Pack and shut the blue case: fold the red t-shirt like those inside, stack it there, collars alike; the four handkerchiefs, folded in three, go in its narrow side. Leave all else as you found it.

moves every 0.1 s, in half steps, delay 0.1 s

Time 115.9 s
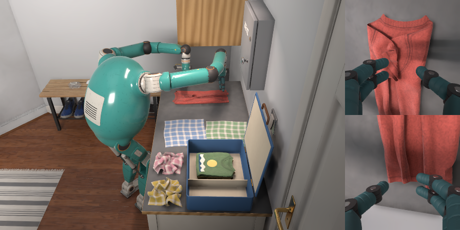C536 R572774695508598482502518598043t500470645i512529646m488529647e544716637 L511774712499596473506527596042t500530646i512471647m488471647e444725760

R464444471530498496500 L471444486535500499500
R476468482519498499500 L481466494522500501500
hold
hold
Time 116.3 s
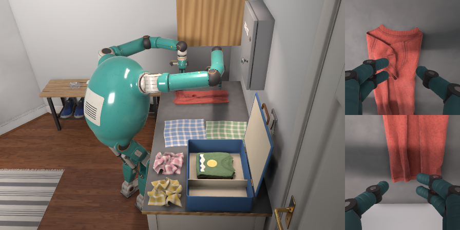C536 R566764690511599499501500600043t500470645i512529646m488529647e545711618 L506764710500600493506507600042t500530646i512471647m488471647e446714758

R501500503
hold
hold
L501498498
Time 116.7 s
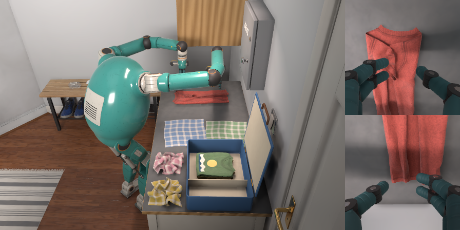C536 R566764690510599499501501600043t500470645i512529646m488529647e545711618 L506765710499600493506507600042t500530646i512471647m488471647e446714758

R500500500 L501498498
hold
hold
B500500497
B501501488
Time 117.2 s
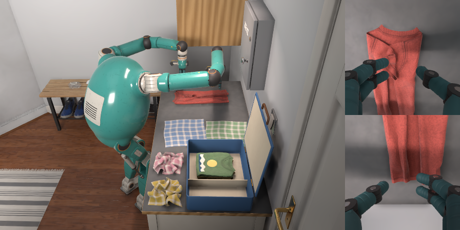C536 R566764690510599499501501600043t500470645i512529646m488529647e545711618 L506764710499600493506507600042t500530646i512471647m488471647e446714758

B502502475
B503502462
B504503451
R501500498 B505504441
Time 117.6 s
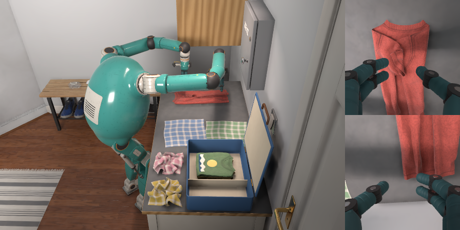C536 R569764678510599498509501600043t500470645i512529646m488529647e543711610 L511764703499600493515507599042t500530646i512471647m488471647e454714756

B506505433
B506505428
B506505425
B506504424
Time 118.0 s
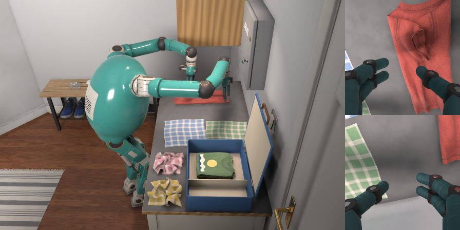C536 R572764648510599496529501596043t500470645i512529646m488529647e533711588 L520764685497600494534507594042t500530646i512471647m488471647e474714749

L498500499 B506504424
B506505429
B505505437
R499500502 B505504445
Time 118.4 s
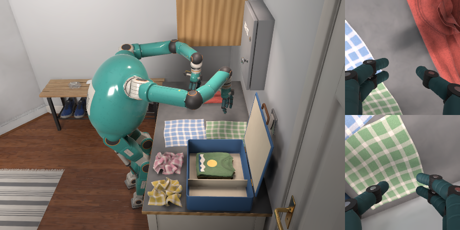C536 R568764616509599494549501587043t500470645i512529646m488529647e516711565 L525764663496600495554507584042t500530646i512471647m488471647e494714736

L500500500 B504503454
B503502466
B501501479
hold
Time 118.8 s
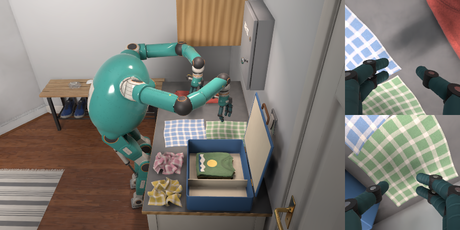C536 R562765599508599493560501580043t500470645i512529646m488529647e503711554 L526764650495600495564507576042t500530646i512471647m488471647e506714725

hold
hold
hold
hold
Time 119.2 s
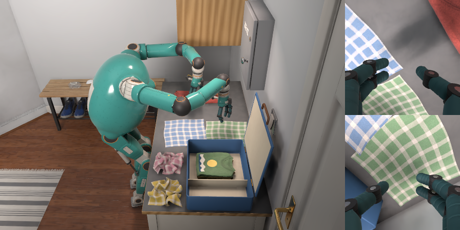C536 R562764598508599493560501580043t500470645i512529646m488529647e502711553 L526764650495600495564507576042t500530646i512471647m488471647e506714724

hold
R503502515500484500500 L514502512499506497500
R505506532500468500500 L528506524499512497500
R507508541500462500500 L533508532499514497500
R506506538500462500500 L531508531499514497500
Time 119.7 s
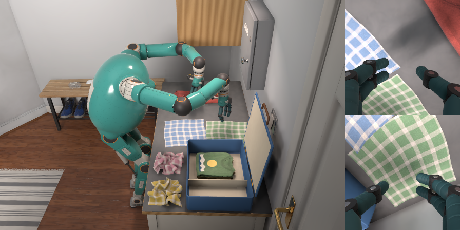C536 R562765601508599494551501586043t500470645i512529646m488529647e503711554 L529765652496600495568506573042t500530646i512471647m488471647e506714726

R506506538500462500500 L530508528498514495500
R506506538500464500500 L530508528498514495500
R506506538500462500500 L532508529500514496500
R506506538498462499500 L534506530500514496500
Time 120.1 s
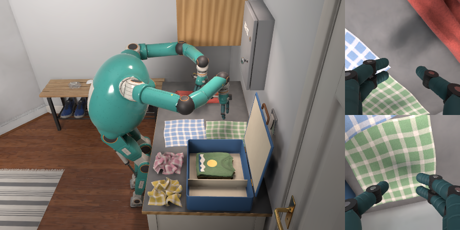C536 R564766610509600497525501597043t500470645i512529646m488529647e506713559 L535767659499600494575505566042t500530646i512471647m488471647e506715731

R506506538498462499500 L532506529500516496500
R506506538500462500500 L531508531500514496500
R506506538500462500500 L531508531498514495500
R505508540499464497500 L530508528498514495500
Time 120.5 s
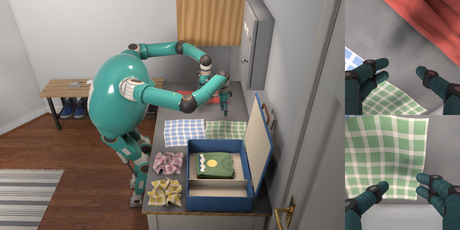C536 R565768618510600499496502600043t500470645i512529646m488529647e510715564 L542768665501600494582502557042t500530646i512471647m488471647e505716734

R505508540499464497500e512500523 L532506529500514496500
R506506538499462497500 L532506529500514496500
R506506538498462499500 L532508529500514496500
R506506538498462499500 L532508529500514496500
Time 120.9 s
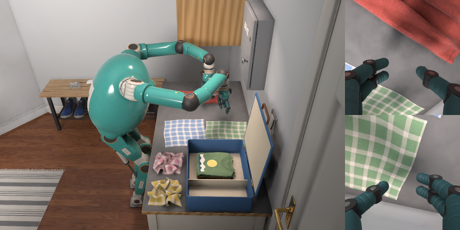C536 R567769626511599501469502595043t500470645i512529646m488529647e512715569 L549770672504600494588499548042t500530646i512471647m488471647e505717738

R506506538499462497500 L532508529500514496500
R506506538500464496500 L531508531500514496500
R505508537499464497500 L532508529500514496500
R505508537497462496500 L532506529500514496500
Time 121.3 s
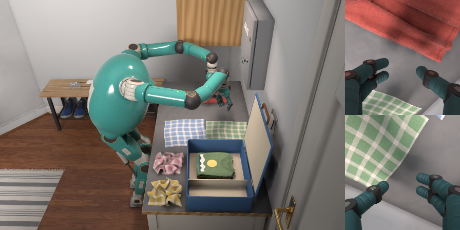C536 R568771634512599504444504583043t500470645i512529646m488529647e515717574 L556772678507600493592496538042t500530646i512471647m488471647e504717740

R506506538497462496500 L532508529500514496500
R506506538497462496500 L532508529500514496500
R506506538498464495500 L532506529501514494500
R506506538498464495500 L532506529501514494500
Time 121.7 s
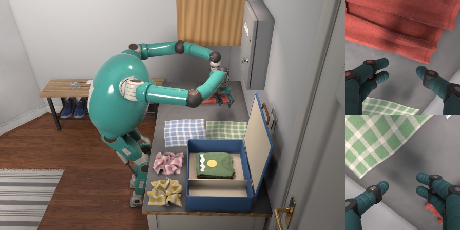C536 R569772643513599505423506564043t500470645i512529646m488529647e517718580 L563773684509599492596494528042t500530646i512471647m488471647e504718741

R506506538497462496500 L531508531503514495500
R506506538497462496500e507498529 L532508529502514497500
R505508540498462495500e505498528 L532508529500514496500
R506506535498466495500e504500525 L529506525500514496500
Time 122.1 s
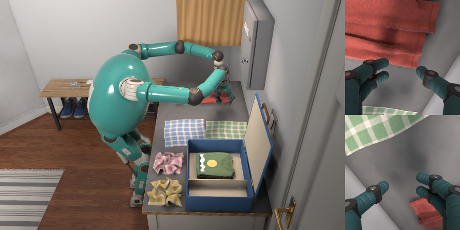C536 R571774651514599508409510540043t500470645i512529646m488529647e519719587 L570775691512599493598490518042t500530646i512471647m488471647e504718741

R504504521499480497500 L518504517
L506502506501502498500
hold
hold
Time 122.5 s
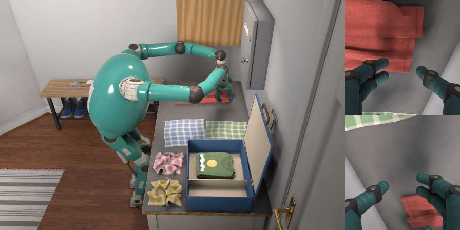C536 R572775656514599509404512524043t500470645i512529646m488529647e519719590 L574776695513599492599488511042t500530646i512471647m488471647e504719741

R500500500500500500500
hold
hold
L502502501
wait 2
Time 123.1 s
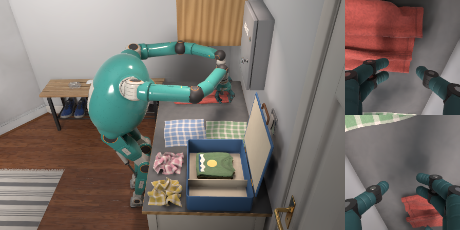C536 R572774656514599509404512524043t500470645i512529646m488529647e519719590 L574776695513599492599487512042t500530646i512471647m488471647e504719741

hold
hold
Le500518500
L500498500e499536497
L500500500e498544492
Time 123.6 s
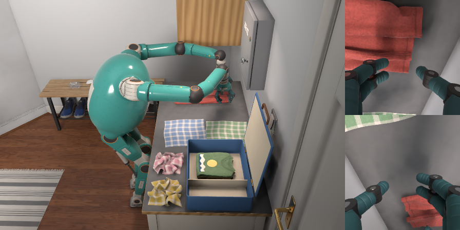C536 R572775656514599509404512524043t500470645i512529646m488529647e520719590 L574776695513599492599488512042t500530646i512471647m488471647e504720741

Le498542487
Le497540485
Le496540482
L503498499e494538478
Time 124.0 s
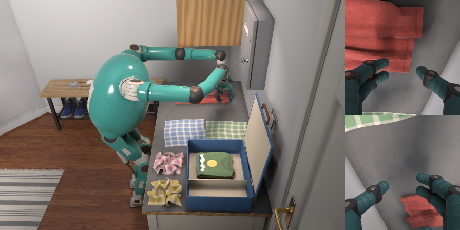C536 R572774656514599509404512524043t500470645i512529646m488529647e520719590 L574776695513599492599488512042t500530646i512471647m488471647e504729739

L502500501501502498500e497538477
L500500500e496536475
Le495532472
L501498498e495530468
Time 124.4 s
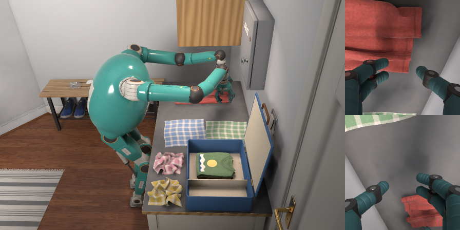C536 R572774656514599509404512524043t500470645i512529646m488529647e520719590 L574776695513599492599487511042t500530646i512471647m488471647e503737734

Le495528468
L500502500500498500500e495524468
Le497514477
hold
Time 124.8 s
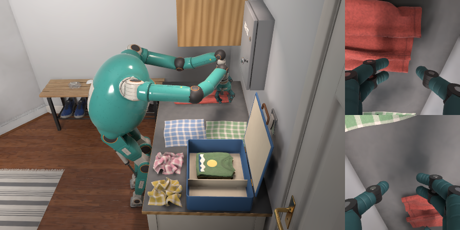C536 R572774656515598509404512524043t500470645i512529646m488529647e519719590 L574776695513599492599488512042t500530646i512471647m488471647e502743727

hold
hold
hold
B503499500
B512498500
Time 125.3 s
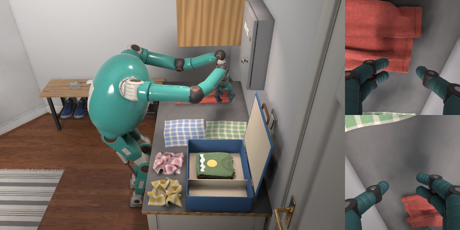C536 R572774656514599509404512524043t500470645i512529646m488529647e519719590 L574776695513599492599488512042t500530646i512471647m488471647e502744726

B519497500
B518497500
hold
hold
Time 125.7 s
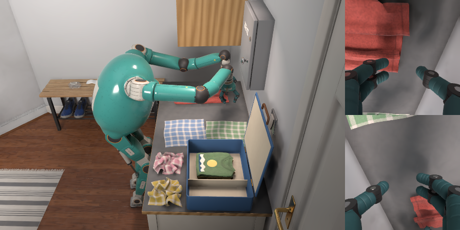C536 R580775655514599509404511524043t500470645i512529646m488529647e526719590 L582777695513599492599488512042t500530646i512471647m488471647e508744726

hold
hold
hold
hold
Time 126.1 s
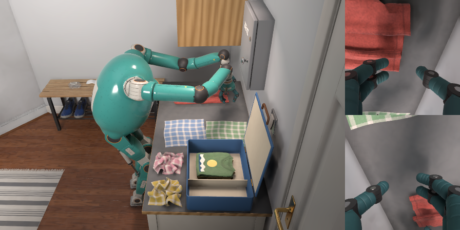C536 R578774655515599509404512524043t500470645i512529646m488529647e526719590 L581776695513599492599488512042t500530646i512471647m488471647e508744726

hold
hold
hold
hold
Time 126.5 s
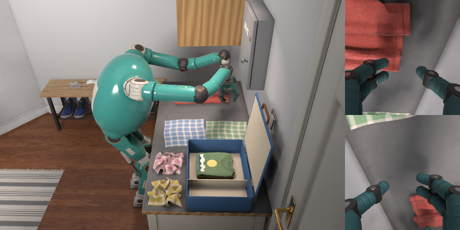C536 R578774655515599509404512524043t500470645i512529646m488529647e526719590 L581776695513599492599488512042t500530646i512471647m488471647e508744726

R501508523501496503500 L500506516501504503500
R499514547502492505500 L499512531502508505500e501490528
R499518559502490505500 L498518540501510507500e502486538
R500518557502490505500 L498516540499510506500e501486535
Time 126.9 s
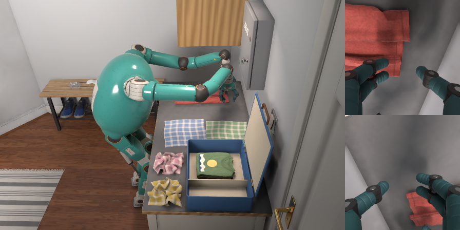C536 R578776662511599511403509521043t500470645i512529646m488529647e527720595 L581778699511599493599490508042t500530646i512471647m488471647e508743728

R499518555503490506500 L497516537499510506500e501486530
R499516555503490506500 L498516536501510507500e502484526
R498520556502490505500 L499516538501510507500
R498518556503490504500 L499514538499508506500
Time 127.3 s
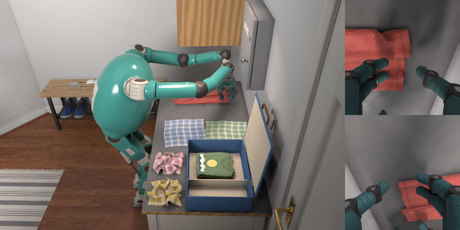C536 R578780674505599513401504514043t500470645i512529646m488529647e527722607 L580781707505600492600495500042t500530646i512471647m488471647e508740735

R499516555504490505500 L499514538499508506500
R500518550503490506500 L499518534501510507500
R500524532502494505500 L500522521501506507500
R500528512502498505500 L501528507500502509500
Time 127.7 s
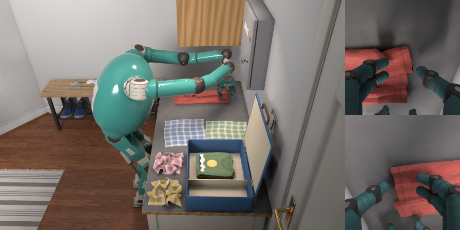C536 R578784685500599515400499506043t500470645i512529646m488529647e525724622 L580785715499600492600500494042t500530646i512471647m488471647e508738737

R502532501501500507500 L503532499500500509500
R503530499501500507500 L504530497501500507500
R500524500500500504500 L500524500502500505500
R500516500 L500514500
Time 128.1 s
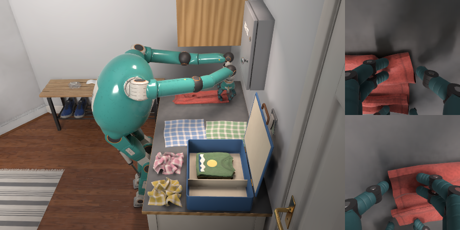C536 R578791685495599516400494506043t500470645i512529646m488529647e522727630 L580792715493599491600507494042t500530646i512471647m488471647e510735732

R500510500 L500510500
R500510500 L500510500
hold
hold
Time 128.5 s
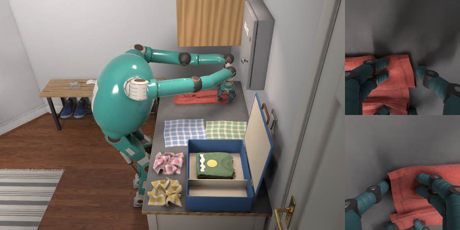C536 R578793686495599516400494506042t500470645i512529646m488529647e522728632 L580794715492599492600507493042t500530646i512471647m488471647e510735731

hold
R500502500t500504500i500496500m500496500 L497504501t500496500i500504500m500504500
R497504501t500505500m500495500 L495504502t500495500i500505500m500505500
R496504500t500505500i500496500m500495500 L495502502t500495500i500505500m500505500
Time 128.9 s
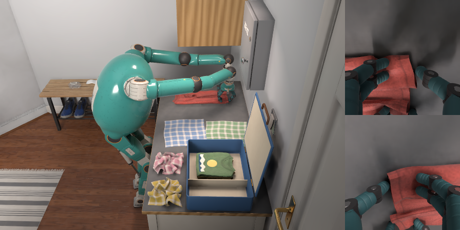C536 R577793686495599516400494506039t500471645i512528646m488528647e522728632 L579794715492599492600507494039t500528646i512472647m488472647e510736731

R496504500t500505500i500496500m500495500 L496500500t500495500i500505500m500505500
R496504500t500505500i500496500m500495500 L495502502t500495500i500505500m500505500
R493502501t500505500i500496501m500495500 L495502502t500495500i500505500m500505500
Rt500505500i500496501m500495500 L496500500t500495500i500505500m500505500
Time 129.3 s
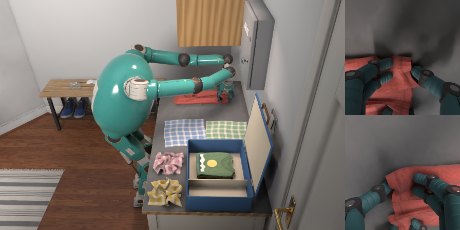C536 R576793686495599516400494506028t500477645i512524646m488522647e522729629 L578794715493599492600507494027t500522646i512478647m488478647e509738733

R496504500t500505500i500496501m500495500 L496500500t500495500i500505500m500505500
R495504502t500505500i500496500m500495500 L493500501t500495500i500505500m500505500
R493504501t500505500i500495500m500495500 Lt500495500i500505500m500505500
R493504501t500505500i500496500m500495500 L495500502t500495500i500505500m500505500
